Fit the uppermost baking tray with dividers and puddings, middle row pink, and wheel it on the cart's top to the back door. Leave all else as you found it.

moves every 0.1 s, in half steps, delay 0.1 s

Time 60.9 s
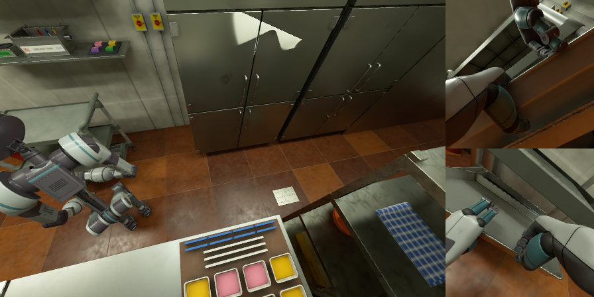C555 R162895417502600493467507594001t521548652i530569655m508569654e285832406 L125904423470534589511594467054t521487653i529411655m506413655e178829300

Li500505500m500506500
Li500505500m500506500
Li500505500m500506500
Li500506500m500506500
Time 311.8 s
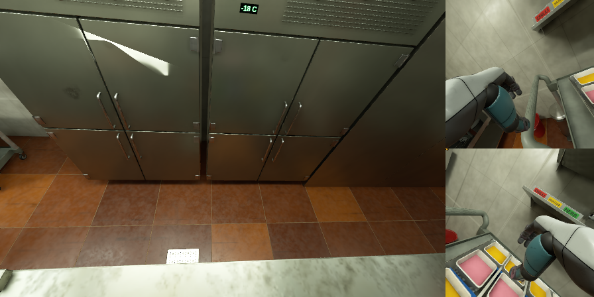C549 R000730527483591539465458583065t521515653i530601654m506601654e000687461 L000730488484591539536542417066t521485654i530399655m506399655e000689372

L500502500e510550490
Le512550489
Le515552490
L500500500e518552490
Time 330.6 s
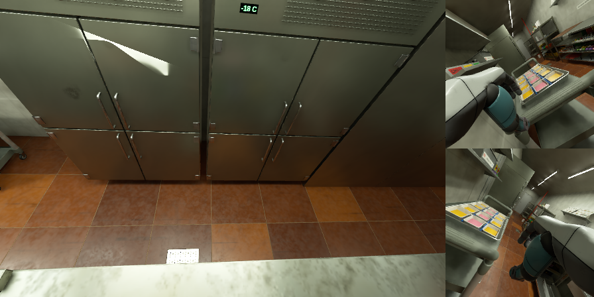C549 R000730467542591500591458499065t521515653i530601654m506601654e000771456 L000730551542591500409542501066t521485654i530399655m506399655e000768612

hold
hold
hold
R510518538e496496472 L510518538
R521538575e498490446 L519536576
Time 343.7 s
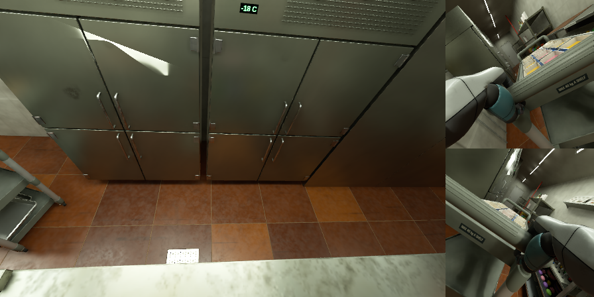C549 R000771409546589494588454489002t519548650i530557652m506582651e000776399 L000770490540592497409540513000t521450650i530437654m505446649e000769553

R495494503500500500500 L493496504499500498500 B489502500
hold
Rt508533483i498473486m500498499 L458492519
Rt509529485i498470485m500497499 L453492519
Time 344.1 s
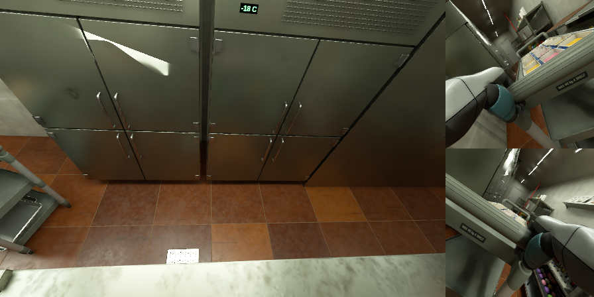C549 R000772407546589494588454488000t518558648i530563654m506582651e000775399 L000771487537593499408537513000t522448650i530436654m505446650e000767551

R514486501t509530485i498472486
Rt509533484i499475487
Rt509532483i499476487
Lt506467483i499526486
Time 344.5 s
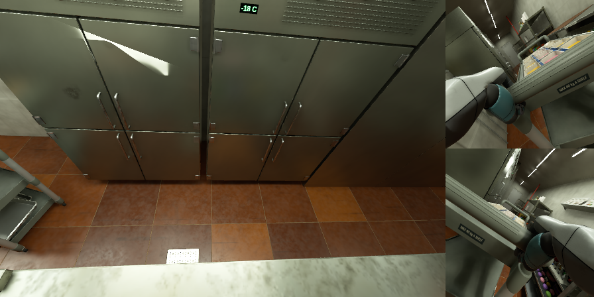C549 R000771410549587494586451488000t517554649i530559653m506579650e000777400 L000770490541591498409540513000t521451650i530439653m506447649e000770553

Rt509530484i500475487 Lt505468483i499526486m501502498
Rt508529484i501475487
R496490502499500498500t508528484i501476487 L496490502499500498500t505469483i500525487m500503498 B500500500
Lt505469483
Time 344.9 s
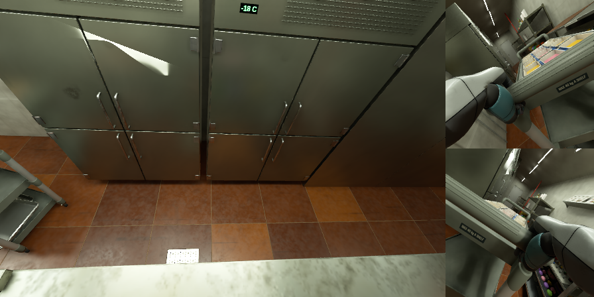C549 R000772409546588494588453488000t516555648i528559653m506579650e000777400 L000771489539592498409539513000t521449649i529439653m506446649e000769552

Rt509528484i503478488 Li501523488
Rt509527484i504479488 Lt505470483i501522488m500502499
Ri505479489 Lt505471483i502522488m499502499
Rt510526486i505477488 Lt505470484i502523488m500502499
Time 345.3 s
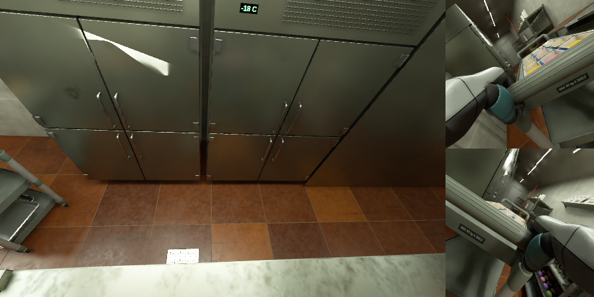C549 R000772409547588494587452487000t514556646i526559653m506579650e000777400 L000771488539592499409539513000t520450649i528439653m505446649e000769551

R494488501t511526487i504477488 Li502524488m500503499
Rt511527487i504476487 Lt506469485
Rt512528487 Li501525487m501504498
Ri502476487 Lt506468484
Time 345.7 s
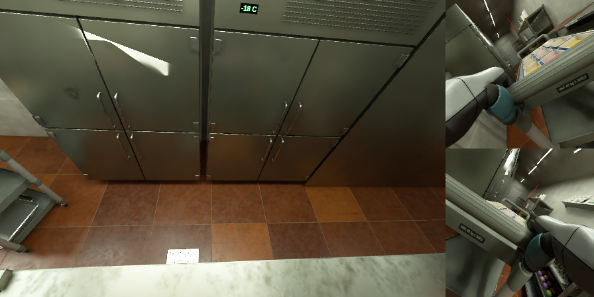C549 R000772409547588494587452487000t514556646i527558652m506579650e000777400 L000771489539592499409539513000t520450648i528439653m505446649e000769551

Rt511529487 Lt506467484i500525487
Rt511529487i501475487
Li499526487
Rt511529486i500474486 Lt505467484
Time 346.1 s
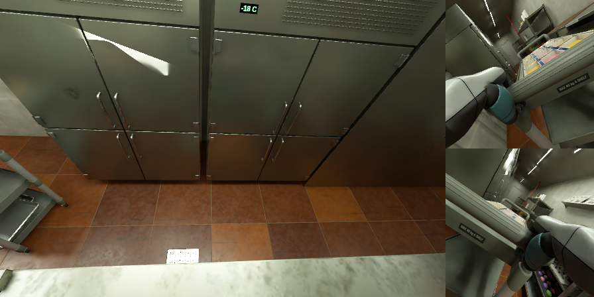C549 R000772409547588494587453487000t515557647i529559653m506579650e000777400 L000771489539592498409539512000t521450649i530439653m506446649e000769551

Rt511530486i499473486 B502499500
Ri499473485 Lt506466484i499527486 B507498501
Rt511530486 Lm501504498 B514496501
B521493502
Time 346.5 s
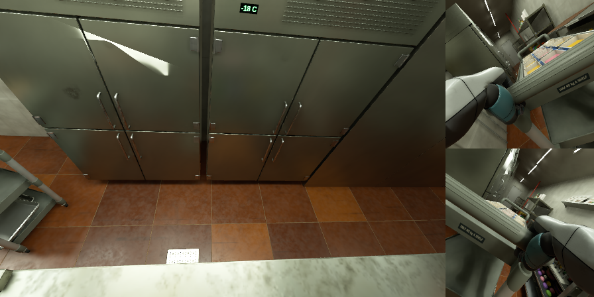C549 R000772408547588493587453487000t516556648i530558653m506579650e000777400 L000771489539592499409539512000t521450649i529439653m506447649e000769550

Rt511532485i498475487 B529490502
B536488503
B542486504
B547485504
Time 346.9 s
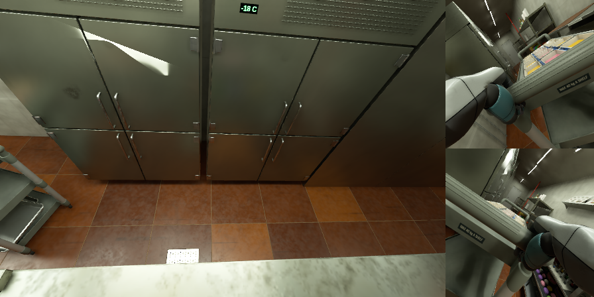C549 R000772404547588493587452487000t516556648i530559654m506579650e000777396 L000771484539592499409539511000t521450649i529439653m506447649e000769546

B552483504
B557482505
B561480505
B563479506
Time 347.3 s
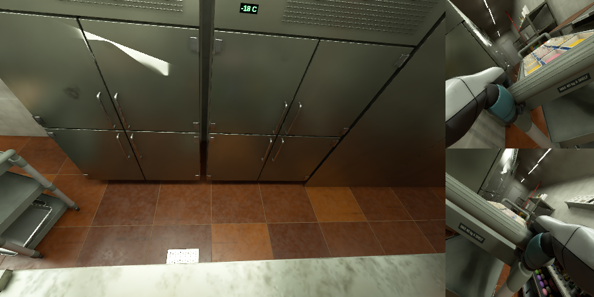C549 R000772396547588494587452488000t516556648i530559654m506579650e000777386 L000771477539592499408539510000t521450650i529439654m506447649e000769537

B565479506
B567479506
B568479506
B567479507
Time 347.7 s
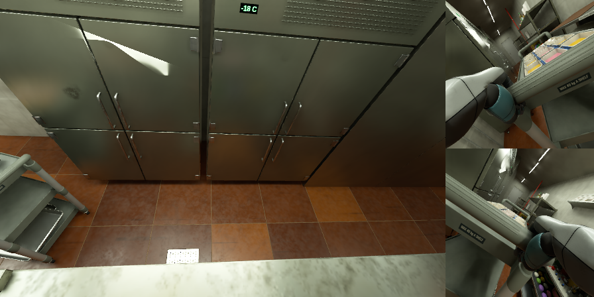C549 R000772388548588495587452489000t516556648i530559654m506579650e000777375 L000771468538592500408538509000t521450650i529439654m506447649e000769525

B566479507
B564479507
B562480506
B558482506
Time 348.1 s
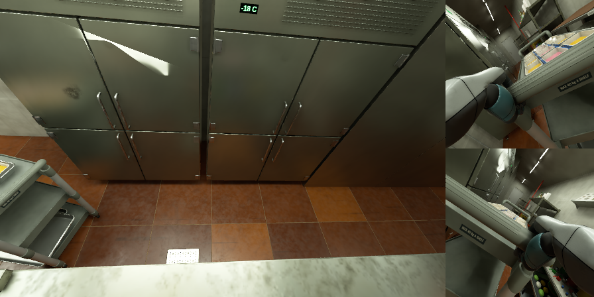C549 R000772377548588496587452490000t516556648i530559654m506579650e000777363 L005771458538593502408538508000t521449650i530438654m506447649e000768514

B554483506
B549484505
B543486504
B537488504
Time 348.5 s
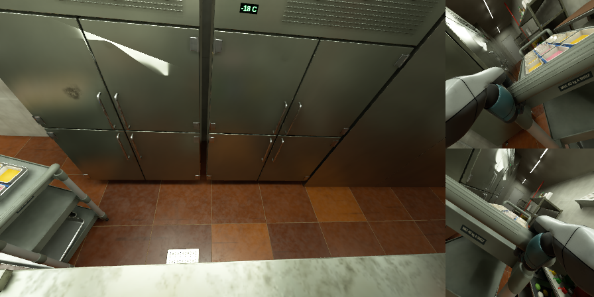C549 R012772372549587497587451491000t516556648i530559654m506579650e000777354 L025771452537593503407537507000t521449649i530437654m505446650e000768505

B531490503
B524492503
B517495502
B510497501
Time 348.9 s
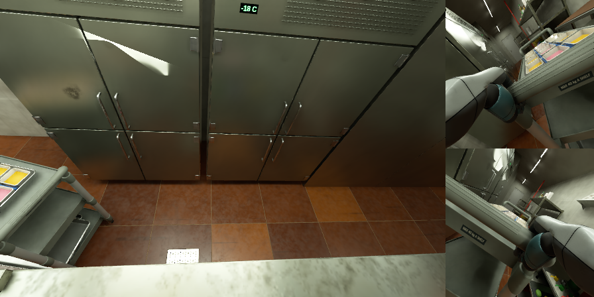C549 R027772368549587497587451492000t516556648i530559653m506579650e000778350 L040771448537593503407536506000t521448649i530437654m505446650e000768500

B505499500
B506498501
B513496502
B523494502
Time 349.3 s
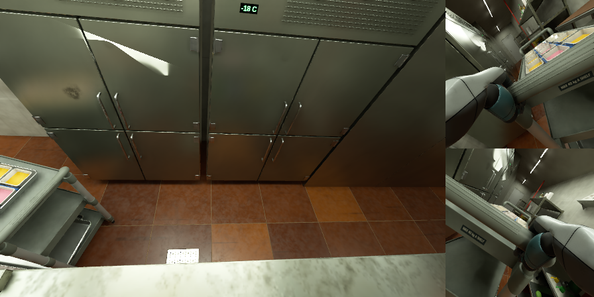C549 R029772367549587497587451492000t516555648i530559653m506579650e000778349 L041771448537593504407536506000t521448650i530437654m505446650e000768499

B532492503
B540490504
B547488504
B552486504
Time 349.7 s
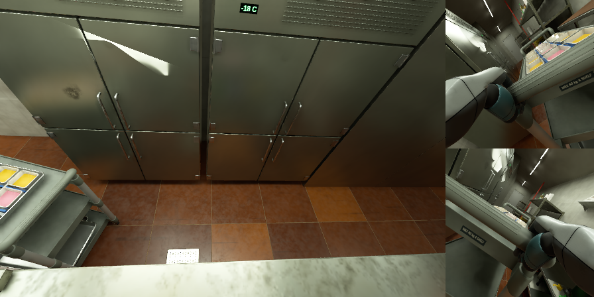C549 R044772365551586497586449493000t516555648i530558653m506579650e000778345 L057771445537593504407537505000t521448650i530437654m505446650e000768496

B556485505
B560484506
B564483506
B566483506
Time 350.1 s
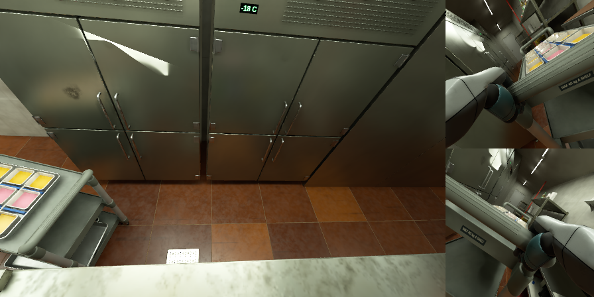C549 R070772360550586498586450494000t516555648i530558653m506579650e000778338 L081771440537593505407536504000t521448650i530437654m505446650e000768489

B567483506
B567482506
B566483506
B564484506
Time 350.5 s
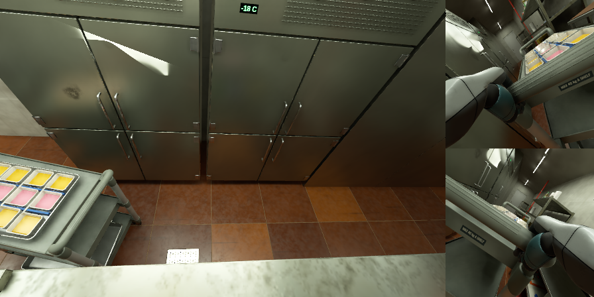C549 R101772355550587500587450496000t516555648i530558653m506579650e000778330 L110771436536593505407536502000t521448650i530437654m505446650e000768481

B561484505
B556485505
B551487505
B545488504
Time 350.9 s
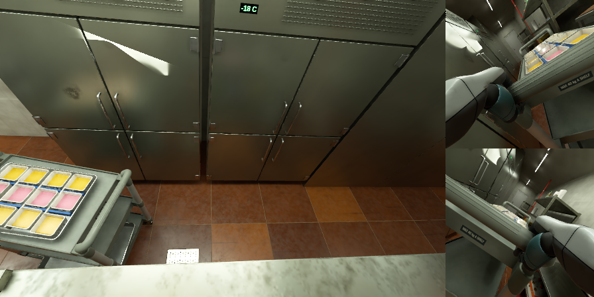C549 R128772351549587501587451497000t516555648i530558653m506579650e000777323 L135771432536593506407536500000t521448650i530437654m505446650e000768475

B538490503
B530492502
B522494502
B514496501
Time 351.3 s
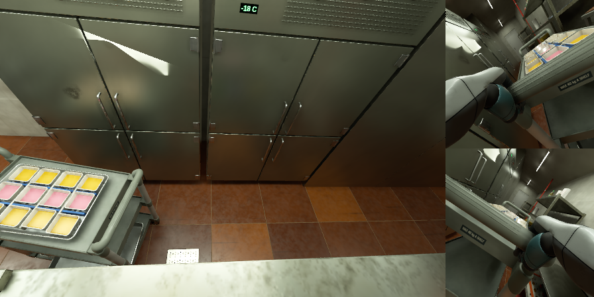C549 R143772349549587501587451498000t516555648i530558653m506579650e000777319 L149771430536593506407536499000t521448650i530437654m505446650e005768472

B507498501
B506499500
B512498500
B522497501
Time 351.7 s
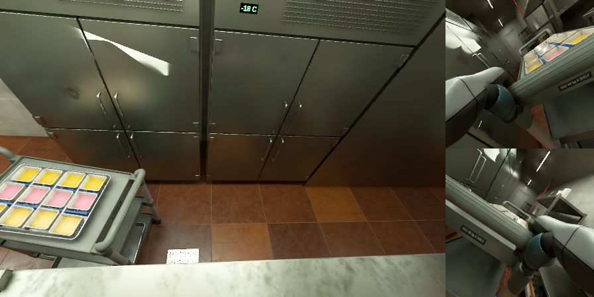C549 R147772349549587501587451499000t516555648i530558653m506579650e000778318 L153771430536593506407537499000t521448650i530437654m505446650e009768471

B532496502
B542495502
B550493502
B556493502
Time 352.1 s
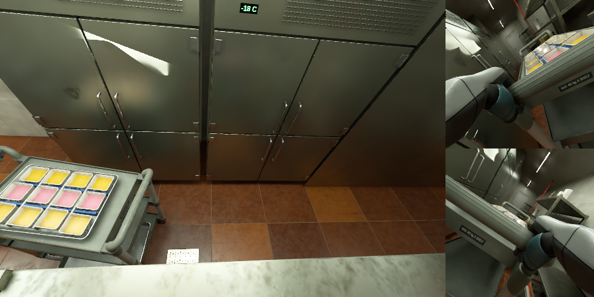C549 R163772348550587501587450499000t516555648i530558653m506579650e006778317 L168771429538592506407538499000t521448650i530437654m505446650e021769470

B560492502
B564491502
B566491502
B567491503
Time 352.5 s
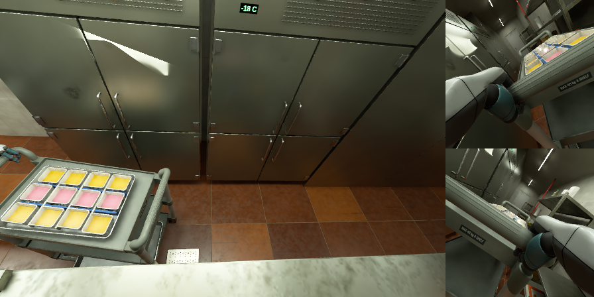C549 R190772347549587502587451500000t516555648i530558653m506579650e034777315 L194771428537593506407538498000t521449650i530437654m505446650e046768467

B567491503
B566491502
B563492502
B558493502
